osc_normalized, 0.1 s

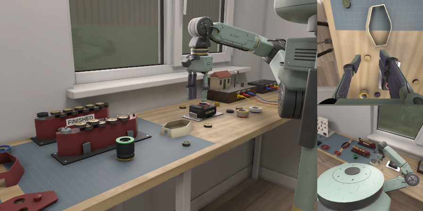R 555 110 912, 0 1 -100, 98 21 0, 46. Base. Camera -202 725 1113, 84 -49 -24, -51 -86 0

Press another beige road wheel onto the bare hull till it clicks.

[0.001, -0.087, -0.092, 0.000, 0.000, 0.000, 0.24, 0.000, 0.000, 0.000]
